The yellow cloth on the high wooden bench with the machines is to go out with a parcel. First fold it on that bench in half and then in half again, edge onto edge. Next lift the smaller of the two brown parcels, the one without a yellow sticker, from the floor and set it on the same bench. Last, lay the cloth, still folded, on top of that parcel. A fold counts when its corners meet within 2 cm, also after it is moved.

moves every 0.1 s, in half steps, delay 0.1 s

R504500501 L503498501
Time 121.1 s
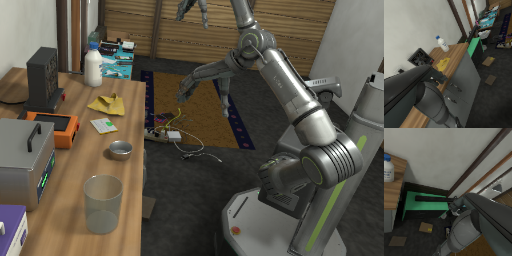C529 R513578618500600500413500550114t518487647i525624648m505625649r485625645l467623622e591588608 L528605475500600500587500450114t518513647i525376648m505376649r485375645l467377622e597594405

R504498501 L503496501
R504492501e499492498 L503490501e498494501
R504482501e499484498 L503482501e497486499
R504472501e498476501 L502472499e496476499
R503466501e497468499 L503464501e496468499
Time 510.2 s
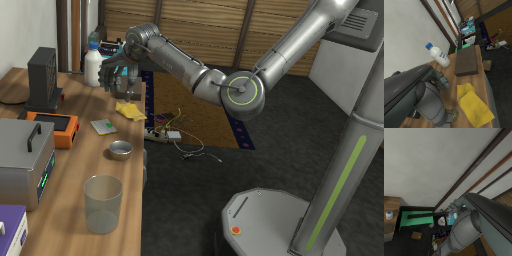C529 R513408618500600500413500550114t518487647i525624648m505625649r485625645l467623622e591419608 L462620505497600497563500422062t518484648i525404649m505404649r485403645l468402630e548579440

L514530508496502504500
L516532506496502504500
L514530506496502504500
L514530506496502504500
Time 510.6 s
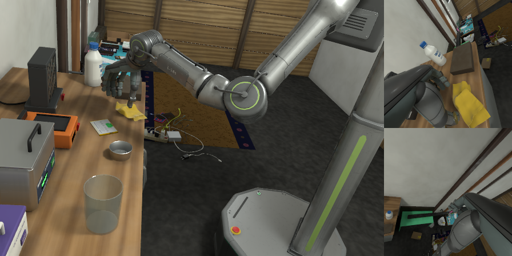C529 R513408618500600500413500550114t518487647i525624648m505625649r485625645l467623622e591419608 L464626506495600494562499421069t518488648i525401649m505400649r485400645l467397630e551582442

L510526506
L508522502
L506518502
L504516502
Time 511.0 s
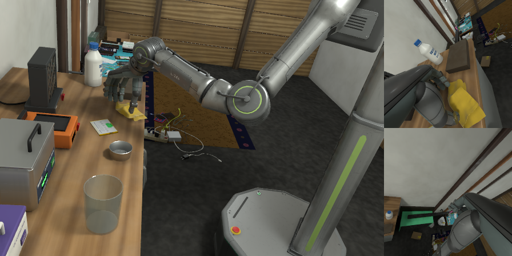C529 R513408618500600500413500550114t518487647i525624648m505625649r485625645l467623622e591419608 L465631507493599493561498421069t518488648i525401649m505400649r485400645l467397630e554585444

L504514502
L502514500
L502510500
hold
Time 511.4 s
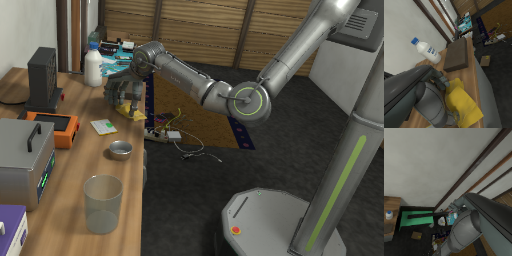C529 R513408618500600500413500550114t518487647i525624648m505625649r485625645l467623622e591419608 L465634507493599493561498421069t518488648i525401649m505400649r485400645l467397630e555586445

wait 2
L504498500
L504500500
L502502500
L502504500
L502504500498500500500
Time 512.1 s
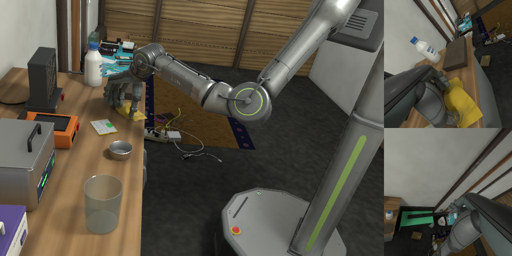C529 R513408618500600500413500550114t518487647i525624648m505625649r485625645l467623622e591419608 L465635507493599493561499421069t518488648i525401649m505400649r485400645l467397630e555586446

hold
hold
Li501499500
hold
hold
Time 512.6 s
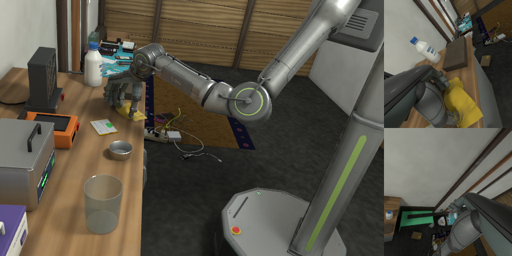C529 R513409618500600500413500550114t518487647i525624648m505625649r485625645l467623622e591419608 L465635507492599493561499421070t518488648i525401649m505400649r485400645l467397630e555586446

Lt500503500i501496500m500498500r500498500l500498500
Lt500506500i501491500m500494500r500494500l501497500
Lt500508500i501488500m500492500r500492500l501496500
Li500488500
Li500491500l499497499
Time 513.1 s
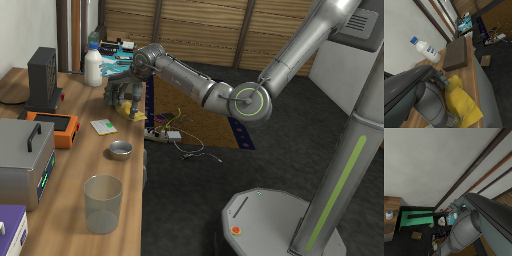C529 R513408618500600500413500550114t518487647i525624648m505625649r485625645l467623622e591419608 L465635507492599493561499421084t518495648i526392649m505394649r485393645l468393629e555586446

L502504500i500495500l499497499
Li500498500
Li500501500
Li500502500
L502504500i500503500
Li500504500
Li500505500
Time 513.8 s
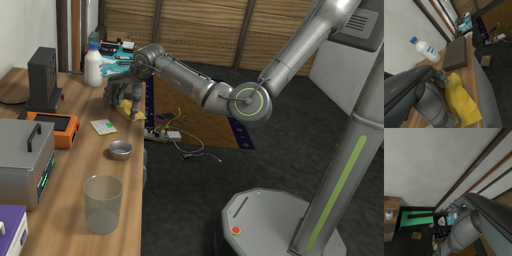C529 R513408618500600500413500550114t518487647i525624648m505625649r485625645l467623622e591419608 L465635507492599493561499421089t518497648i525387649m505392649r485392645l467389628e555586446

L504504498i500505501
L504504498i501506501
Li501507501
hold
Li500507501
Li500507501
Li500507501
L504506496498500500500i500507501
L504506496500500500500
L504506496500500500500
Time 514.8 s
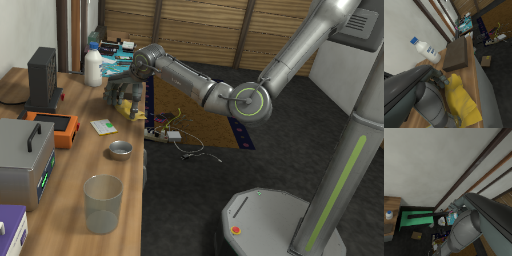C529 R513408618500600500413500550114t518487647i525624648m505625649r485625645l467623622e591419608 L465635507492599494561500421087t518497648i525392649m505392649r485391645l467389628e555586446

hold
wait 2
Lt500503500i500501500m500497500r500497500l500498499
Lt500505500i500499500m500496500r500496500l500497499
hold
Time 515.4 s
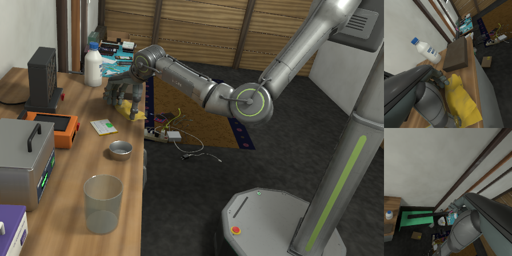C529 R513408618500600500413500550114t518487647i525624648m505625649r485625645l467623622e591419608 L465635507491599495561501421088t518498648i525393649m505390649r485390645l467389628e556586445

L504506498t501504501i501498501
hold
Li501498500
L502506500i500497499m500501500
Lt500491501i500502500m500503500r500504500l500504501
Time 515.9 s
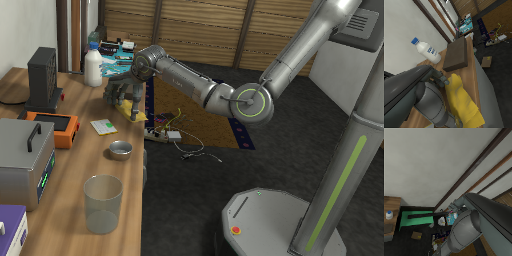C529 R513408618500600500413500550114t518487647i525624648m505625649r485625645l467623622e591419608 L465635507491599495561501421094t518502649i525391650m505388649r485388645l467386627e556586445

Lt501481501i500507501m500505500r500505500l500505502
Lt501476501i500510501m500506500
Lt501482500r500503500l500502501
Lt501493500i500506500m500503500r500504500l500504501
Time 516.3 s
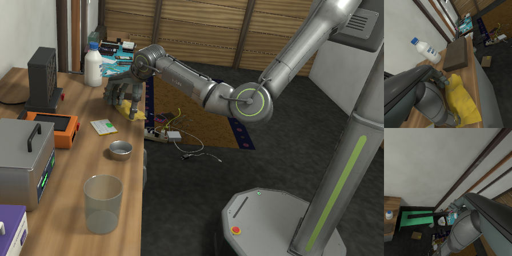C529 R513408618500600500413500550114t518487647i525624648m505625649r485625645l467623622e591419608 L465635507491599494561500421078t517490650i525394650m505393649r485392645l467391629e556586445

L502508498500500500500t501500499i500503499m500503500r500506500l500505501
Lt501503499i500503499m500503500r500507500l500506500
Lt501504499l499501500
L504506498t501507500i500498500m500498500r500499500l500498500
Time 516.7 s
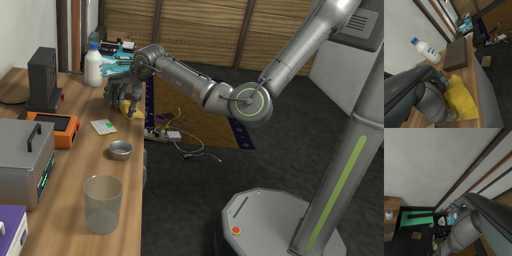C529 R513409618500600500413500550114t518487647i525624648m505625649r485625645l467623622e591419608 L465635507491599494561500421068t517484649i525398649m505397649r485398645l467397630e555586445

Lt501513500i500492500m500493500r500491500l500492498
Lt501516500i500489500m500489500r500486500l501491497
Lt501514499i501489500l500494498
Lt501510499i501492500l500497499
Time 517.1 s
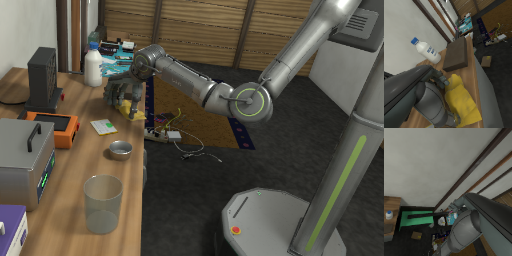C529 R513408618500600500413500550114t518487647i525624648m505625649r485625645l467623622e591419608 L465635507491599494561501421086t517496649i524392649m505391649r485392645l467390628e556586445

Ll500498500
L504504500t501504499l500498499
Li501497499
hold
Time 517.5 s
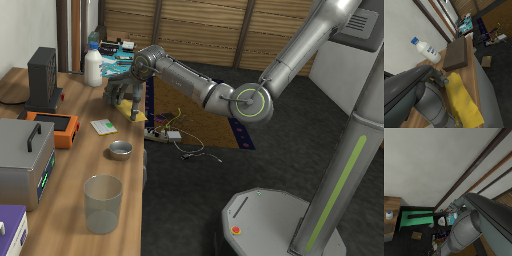C529 R513408618500600500413500550114t518487647i525624648m505625649r485625645l467623622e591419608 L465636507491599494561501421099t518503648i525386650m505387649r485386645l467387627e556586445

Li501498499
Lt501502500
Lt501501501
Li501499500
hold
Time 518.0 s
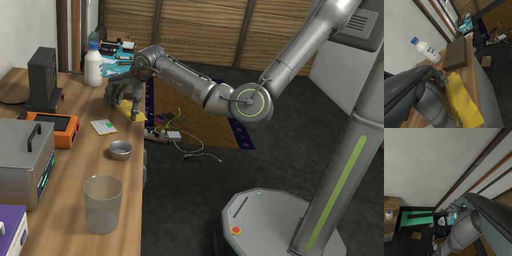C529 R513408618500600500413500550114t518487647i525624648m505625649r485625645l467623622e591419608 L465636507491599494561501421100t518504648i525385649m505387649r485386645l468389628e556586445

Lt501501500
Lt501499500i500503500m500501500r500502500l499498499
Lt500493501i500506501m500502500r500506500l499501500
Lt501488501i500508501m500504500
Lr500504500l499499500
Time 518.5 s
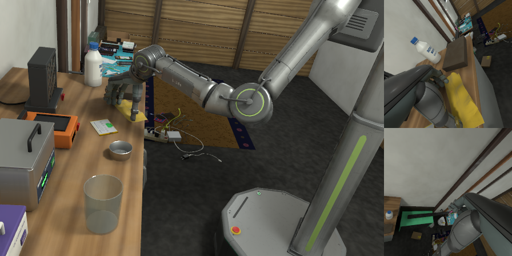C529 R513408618500600500413500550114t518487647i525624648m505625649r485625645l467623622e591419608 L465636507491599494561500421098t517503648i525386649m505388649r485389645l468392629e556586445

Lt501493501r500502500
Lt501496500i500504500m500502500r500503500l499499500
Lt501499500i500503500m500501500
L514504500500512500500t501500500i500502500
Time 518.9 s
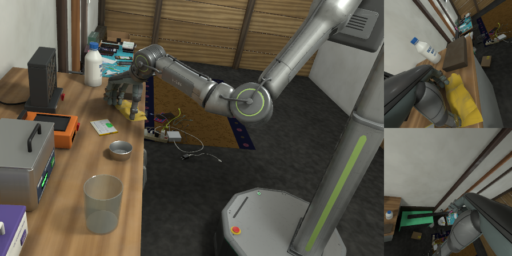C529 R513408618500600500413500550114t518487647i525624648m505625649r485625645l467623622e591419608 L465635507491599494561500421087t517496649i525391649m505391649r485394645l467392629e556586445

L528504503500526500500t501500500r500502500l500502500
L538506505500536500500t501501500
L542506505500540500500
L542508505500540498500t501502499i501501500
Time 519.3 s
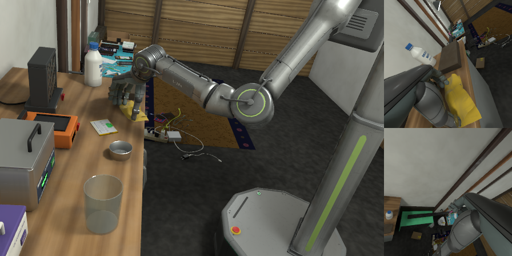C529 R513409618500600500413500550114t518487647i525624648m505625649r485625645l467623622e591419608 L469635508490599495549500413087t516497649i524392649m505391649r485396645l468395630e556586444

L544508503500542498500
L544508503500542498500
L542508503500540498500t501499500i501502500m500501500r500502500l500501500
L532508503500528498500i501503500m500502500
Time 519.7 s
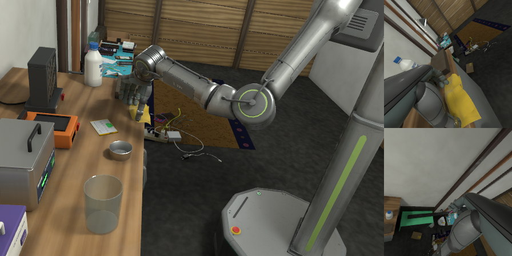C529 R513408618500600500413500550114t518487647i525624648m505625649r485625645l467623622e591419608 L475635509489599498527501404090t516499648i524391649m505391649r485396645l467394629e557586442

L520508501498516498500l500501500
Lr500501500l500501500
Li501503501m500501500r500501500
L504508498l500501500
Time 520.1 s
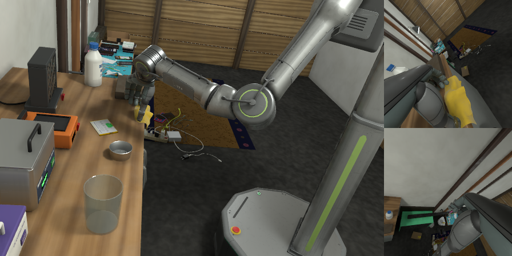C529 R513408618500600500413500550114t518487647i525624648m505625649r485625645l467623622e591419608 L478636509489599499517501401088t515499648i524392649m505393649r485398645l468396630e557586442

Lr500501500
hold
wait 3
L504506498500500498500
hold
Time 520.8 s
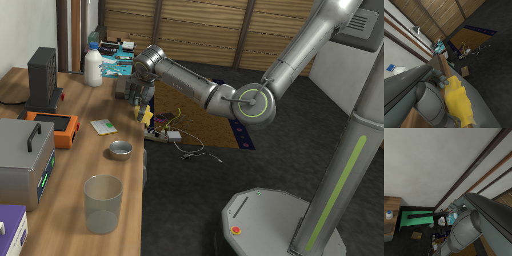C529 R513408618500600500413500550114t518487647i525624648m505625649r485625645l467623622e591419608 L478635509489599499517501401088t516499648i524392649m505394649r485399645l468397630e557585442

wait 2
L504506498500500500500
L496506498500502500500
L484504496500504500500
L472504495500506500500
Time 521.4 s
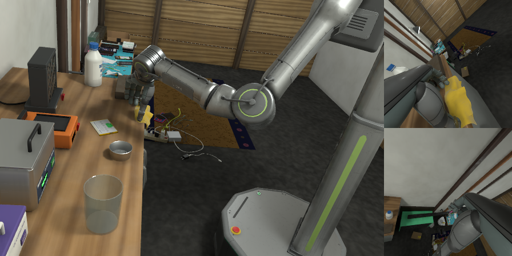C529 R513408618500600500413500550114t518487647i525624648m505625649r485625645l467623622e591419608 L478635509490599500517502401087t516499648i525393649m505394649r485399645l468397630e556585442

L464504495502506500500t500498500
L462502495502508500500
L464502495
L464500495500506502500m500501500
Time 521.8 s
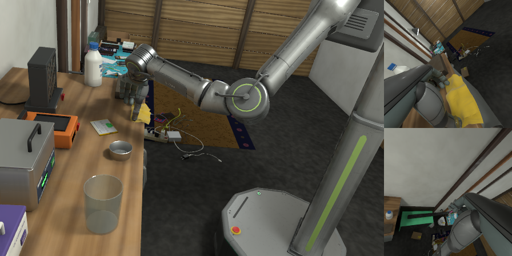C529 R513408618500600500413500550114t518487647i525624648m505625649r485625645l467623622e591419608 L473635509490600500513502401087t518499648i525394649m505394649r485399645l468397630e551583444

L464500495500506502500r500501500
L464500495500508502500t500498501l499501500
L464500497i500501500
L474500497500504500500
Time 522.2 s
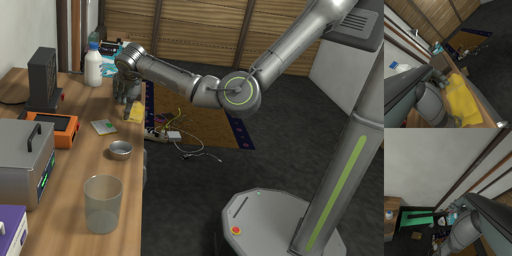C529 R513408618500600500413500550114t518487647i525624648m505625649r485625645l467623622e591419608 L466635508490599501509502400085t518498648i525394649m505395649r485400645l468397630e546580446

hold
Lt499498500
L500500500502502502500
hold
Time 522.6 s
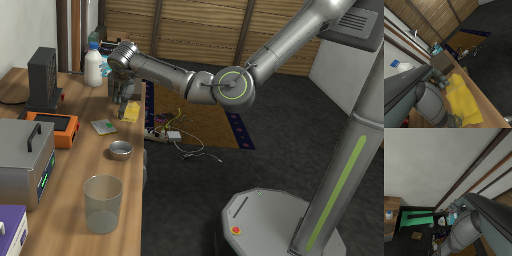C529 R513408618500600500413500550114t518487647i525624648m505625649r485625645l467623622e591419608 L463635507490600500508501400085t519497648i525395649m505395649r485400645l467398630e543579448

hold
hold
L502494500
L502490500
L502488500
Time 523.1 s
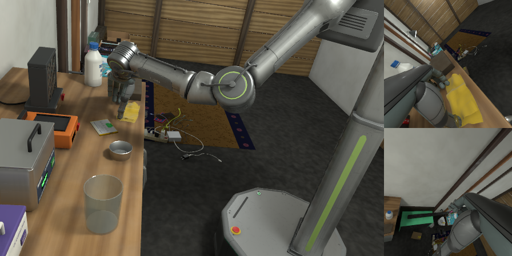C529 R513408618500600500413500550114t518487647i525624648m505625649r485625645l467623622e591419608 L463635507489599501507502400084t518496648i525395649m505395649r485400645l467398630e543579448

hold
Lt500503500i500494500m500495500r500489500l500490498
Lt500506500i500491500m500492500r500486500l500487497
hold
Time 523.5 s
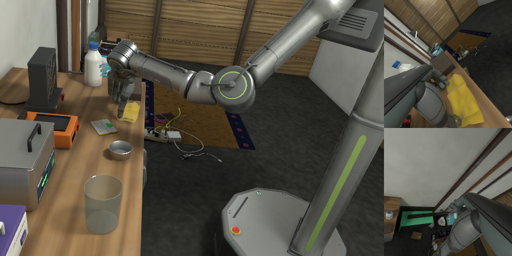C529 R513408618500600500413500550114t518487647i525624648m505625649r485625645l467623622e591419608 L462634507489599501507502400088t518498648i525392650m505392649r485394645l467392629e543578447

hold
L502470502500496502500m500501500r500499500
L504448502500490504500t500496500i500503500m500505500r500504500l500503501
L504442502502480506500t500493500i500507500m500508500r500507500l500506502
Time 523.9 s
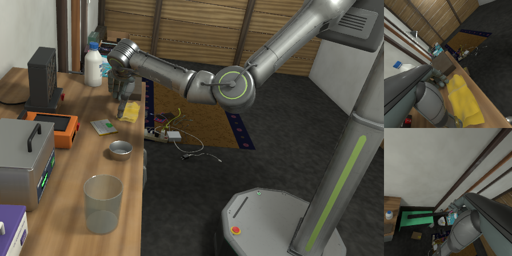C529 R513408618500600500413500550114t518487647i525624648m505625649r485625645l467623622e591419608 L462632508489599501508502400097t518502648i525386650m505388649r485386645l467385627e543578447

L506456502506470510500t500490500i500510500m500510500r500510500l500508503
L504476504508464512500t500490500i500511500m500511500r500511500l500508502
L504488506508460512500t500490500i500510500m500511500r500511500l500509501
L504494506508460514500t500490500i500510500m500511500r500511500l500510500
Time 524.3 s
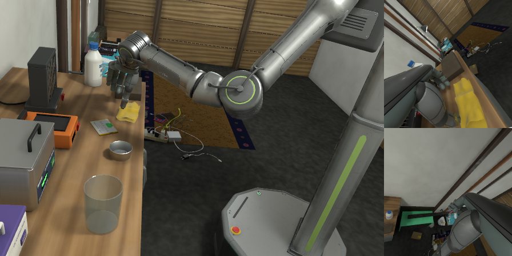C529 R513408618500600500413500550114t518487647i525624648m505625649r485625645l467623622e591419608 L462625508483599501525506403073t518491648i525399650m505400649r485399645l467396630e547579441

L504496508508460514500t500491500i500510500m500511500r500510500l500510500
L504498506508460514500t500491500i500511500m500505500r500511500l500510500
L504498506508460514500t500491500i500506500m500505500r500506500l500506500
L506498506508460514500t500497500i500505500m500504500r500504500l500505500
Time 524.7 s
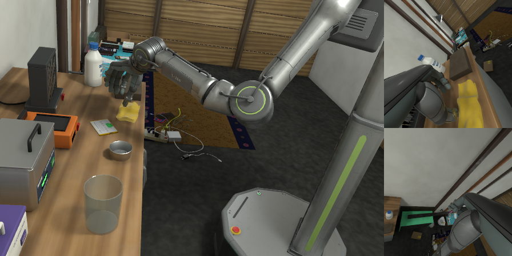C529 R513408618500600500413500550114t518487647i525624648m505625649r485625645l467623622e591419608 L462625509476597501547512412049t518479648i525412650m505411649r485412645l467409630e554583440

L506498506508460514500t500497500
L504496508508460514500t500497499i500504499m500501499
L504496508508458516500t501490498i500506499m500502499
L504496508508458516500t500499500i500501500m500500501
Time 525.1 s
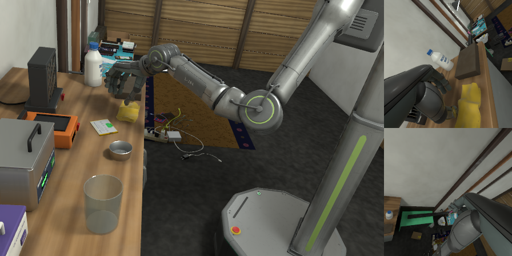C529 R513408618500600500413500550114t518487647i525624648m505625649r485625645l467623622e591419608 L462625510468595499565521427040t518474648i525416649m505415649r485415645l467412630e562589442

L504498508506458514500t500501501i500498501m500500501
L502498506506460514500
L502498508506460514500t500501500i500498500
L502498508506460514500
